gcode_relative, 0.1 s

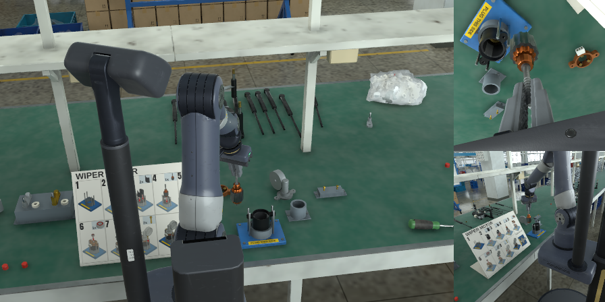R 446 -150 257, 29 -18 -94, 53 85 0, 7. Base. Camera -937 54 1200, 84 -11 -53, -14 -99 -2

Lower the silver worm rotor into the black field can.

G91 G1 X-0.4 Y-5.1 Z-0.1 A0.0 B0.0 C0.0 S0.5
